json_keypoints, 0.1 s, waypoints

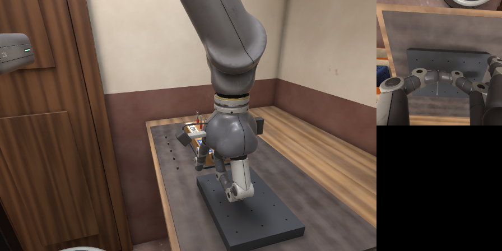R 568 -248 90, 0 0 -100, 2 100 0, 0, tips 0 -11 157, 30 103 173, 0 6 159, -30 111 168. Camera 399 -584 397, 24 89 -40, 96 -27 -3
{"arm": {"points": [568.5, -247.7, 210.4, 568.0, -258.0, 90.4, 568.5, -238.0, 90.3], "thumb": [0.0, -11.3, 156.8], "index": [30.3, 103.3, 172.5], "middle": [0.0, 6.1, 159.1], "ring": [-30.3, 111.3, 168.0]}}

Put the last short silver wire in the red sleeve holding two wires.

{"arm": {"points": [568.3, -248.7, 224.7, 567.8, -257.9, 104.6, 568.3, -237.9, 104.8], "thumb": [0.0, -9.6, 155.9], "index": [30.3, 101.4, 173.4], "middle": [0.0, 3.6, 157.0], "ring": [-30.3, 110.3, 168.0]}}
